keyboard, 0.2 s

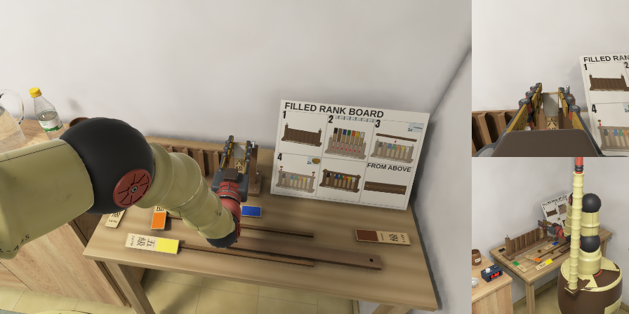R 12 640 665, 15 0 99, 99 1 -15, 37. Base. Camera 1605, 0 72 70, 100 0 0

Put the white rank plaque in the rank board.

> f2 z15
